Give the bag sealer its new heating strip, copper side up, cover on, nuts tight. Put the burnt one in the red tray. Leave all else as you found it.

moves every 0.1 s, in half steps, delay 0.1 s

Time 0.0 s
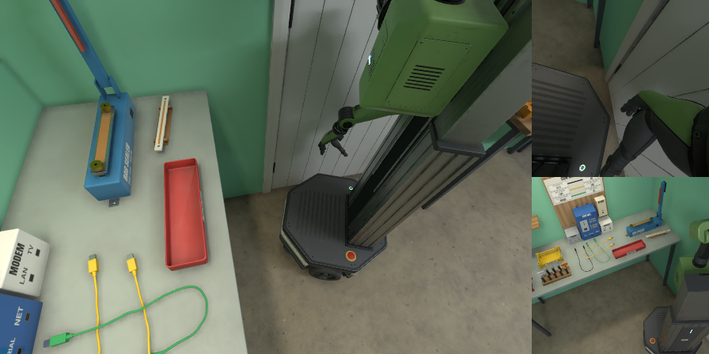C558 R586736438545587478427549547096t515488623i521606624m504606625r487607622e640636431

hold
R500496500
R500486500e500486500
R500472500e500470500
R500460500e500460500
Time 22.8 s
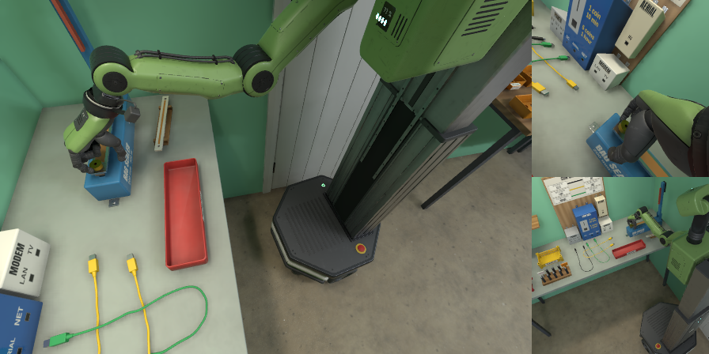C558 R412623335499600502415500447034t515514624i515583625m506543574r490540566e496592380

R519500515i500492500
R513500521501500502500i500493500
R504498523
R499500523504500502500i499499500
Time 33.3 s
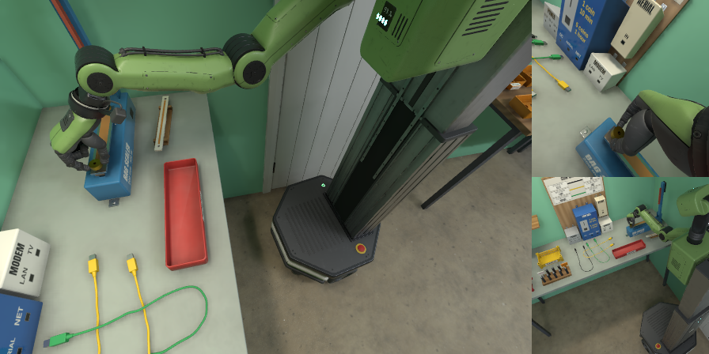C558 R406623334498600503415500447012t515528625i516565626m506543574r490540566e490586379

Rt502514496i502487496
Rm500500497r500500497
Rt501514496i502487496m500500497r500500497
Rm500500497
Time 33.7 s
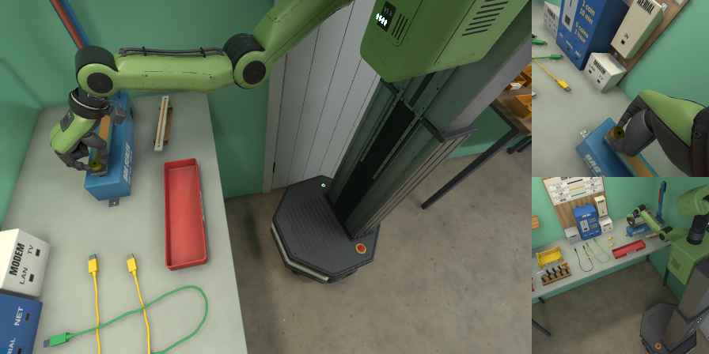C558 R405623334498600503415500447009t515529624i516563625m506544571r490540563e490586379

R500500500m500500497r500500497
Rm500500497
R500494500t502513497m500500497r500501497
R501484502
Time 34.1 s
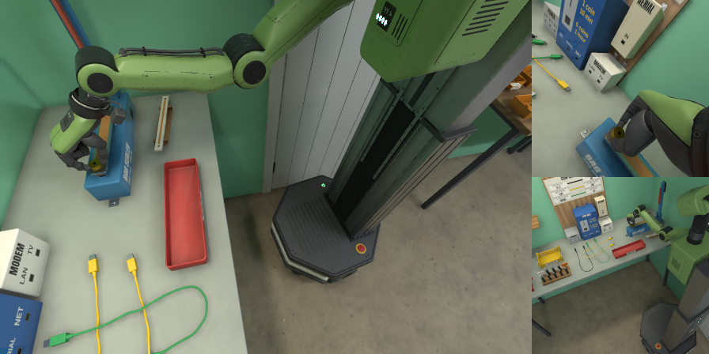C558 R405623334498600503415500447009t515529624i516563625m506544567r490540560e490586379

R505478506m500500497r500501498
R513484515500502500500
R521492524499504498500m500501498r500501498
R528498532499506498500
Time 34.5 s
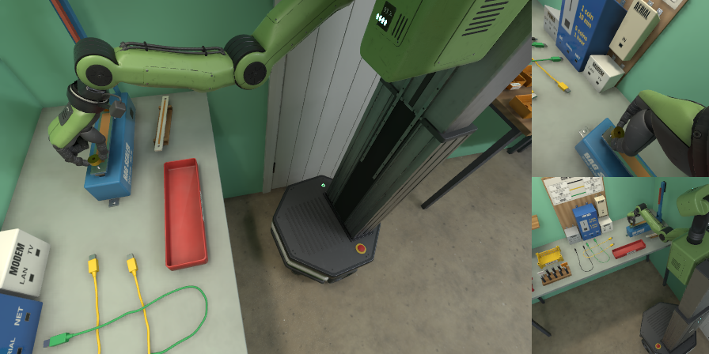C558 R407620336498600503415500448009t515529624i516563625m506544564r490542557e491587380

R537500539499508498500
R548502548499510498500
R557502556499510498500
R568504563499510498500
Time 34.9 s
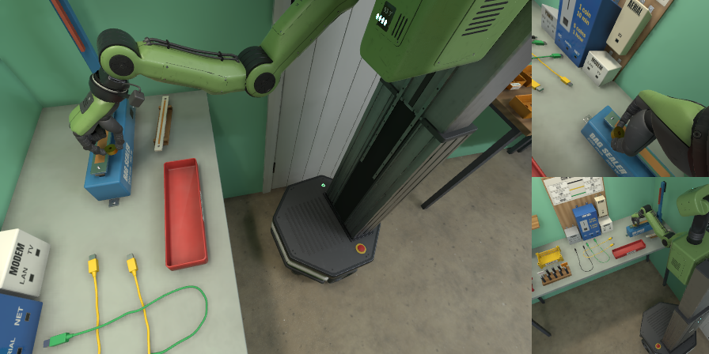C558 R415619344499600502412500453010t515529624i516563625m506545563r490542556e498597385

R574512563499510498500
R574528560502510499500
R565546552502508499500
R554564543502506499500
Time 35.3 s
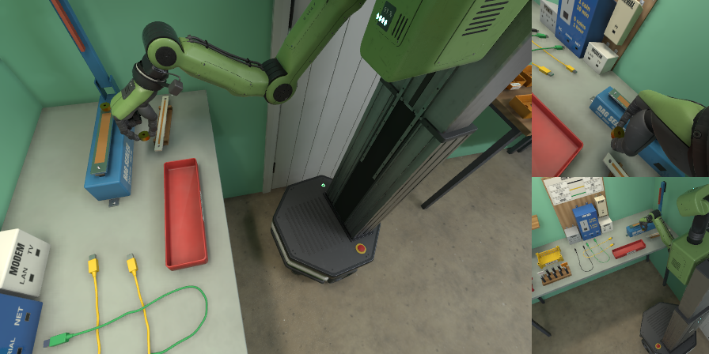C558 R430622357499600501409499460010t515529624i516563625m506545563r490542556e510609394

R544572535503502500500t503514496r500501500
R534568529503502500500
R525558523
R520546517503500500500
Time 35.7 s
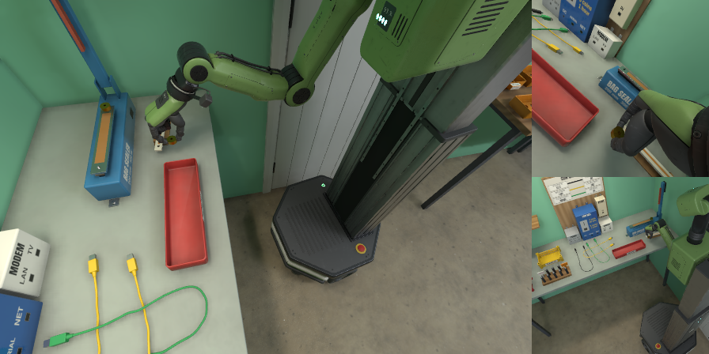C558 R440636365499600503407500462010t516529624i516563625m506545563r490543555e524617402

R515536511
R507528505
R503518500
R500508500
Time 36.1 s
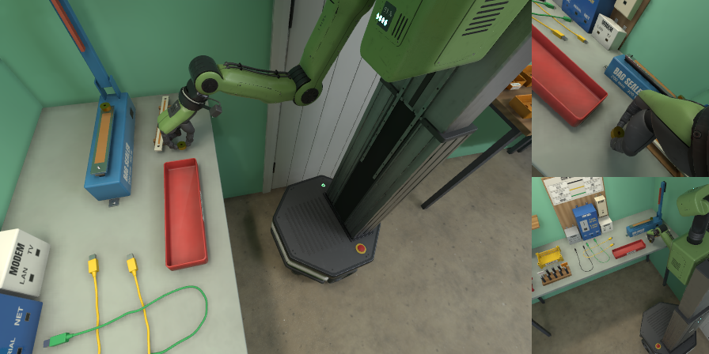C558 R443645368499600504407500462010t516529624i516563625m506545563r490543556e529619405

hold
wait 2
Rt501507498i501494498
Rt500501500i500499500
Rt500498500i500501500
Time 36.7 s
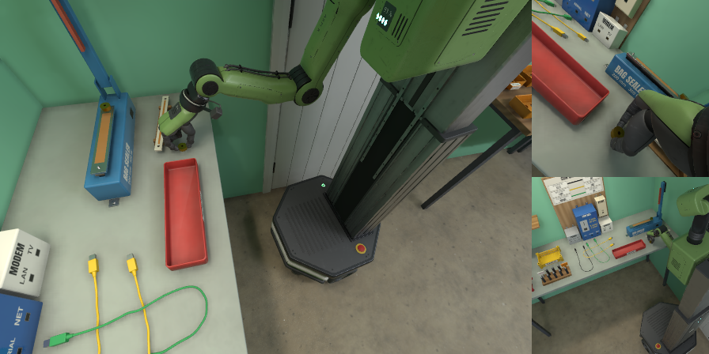C558 R443646368499600504407500462010t516529624i516564625m506545563r490543556e529619405

Rt500497500i500502500
Rt500496500i500503500
Rt500493500i500508500m500499503r500499502
Rt500489500i500512500m500499506r500499505
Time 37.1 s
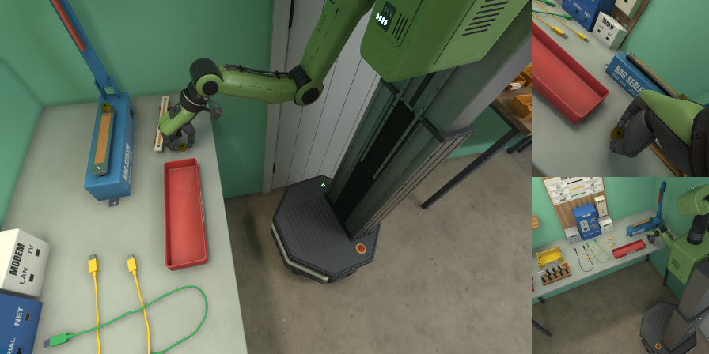C558 R443646368499600504407500462015t516526624i516566625m506545563r490543556e529619405

Ri500510500m500500506r500499505
Rm500500506r500499505
Rm500500505r500499505
Rm500500504r500499504
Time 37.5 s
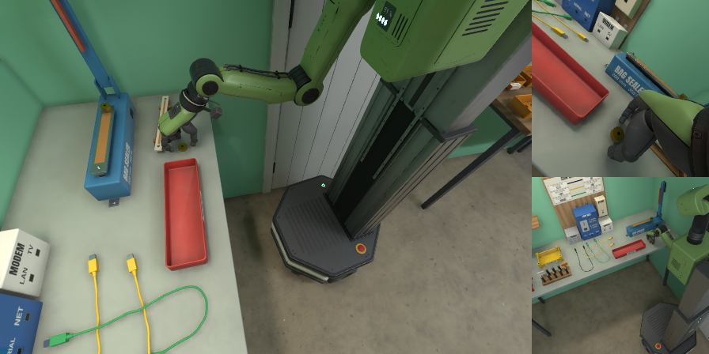C558 R443646368499600504407500462030t516516624i516578625m506544570r490542561e529619405

Rt499499500i499501500r500499503
R500494500
R500484500m500500501
R494474500
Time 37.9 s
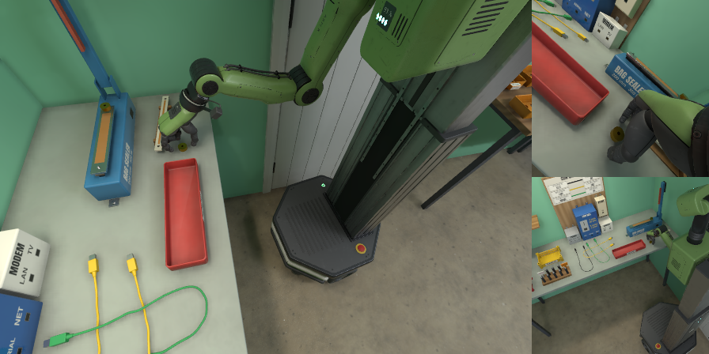C558 R443646368499600504407500462032t515515624i515579625m506544573r490540565e529619405

R486468502
R478462506501502502500
R471452507503502500500
R463440509504502502500
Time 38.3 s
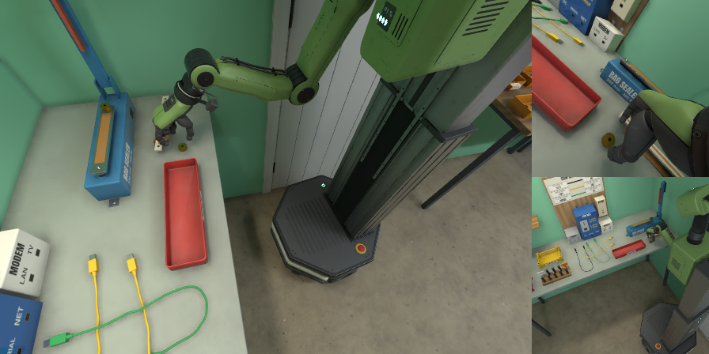C558 R441639369498600504407500463032t515514624i515579625m506544574r490540566e525618405

R455430513504504502500
R447430515506506500500
R434438518507506502500
R421454522505508503500
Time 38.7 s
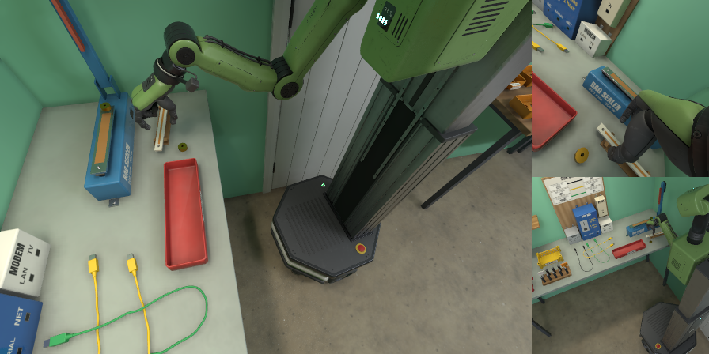C558 R431625371498600508406500466032t515514624i515579625m506544574r490540566e512612403

R412472524504510502500
R412488527504510502500
R417496530504510502500
R430498529501510502500
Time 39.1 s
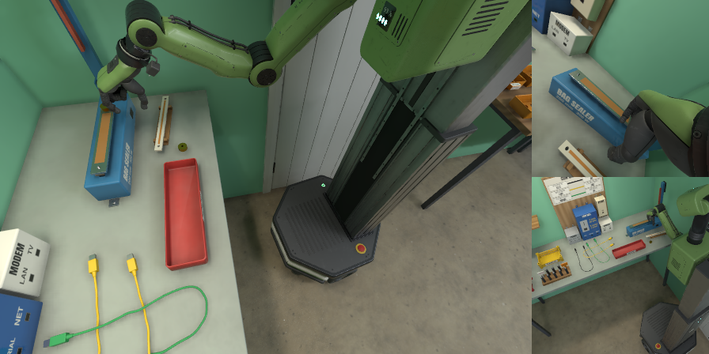C558 R413618376497599512404501472032t515514624i515579625m506544574r490540566e497602404

R442498527501508502500
R453506522501506502500
R466516516500504503500
R480524510
